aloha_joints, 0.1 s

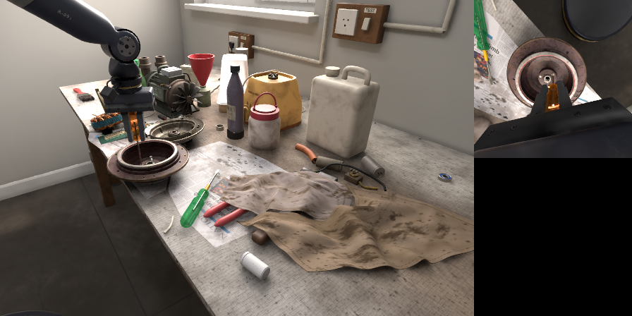R joints -3 47 80 0 53 -59, 553 30 123, 0 0 -100, -89 46 0, 19. Torso joints 505. Base. Camera 356 -702 461, 50 71 -49, 82 -57 0
[-0.060, 0.813, 1.401, 0.000, 0.932, -1.032, 0.17, 0.505, 0.000, 0.000, 0.000]

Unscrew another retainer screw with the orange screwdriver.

[-0.058, 0.814, 1.408, 0.007, 0.915, -1.571, 0.00, 0.505, 0.000, 0.000, 0.000]
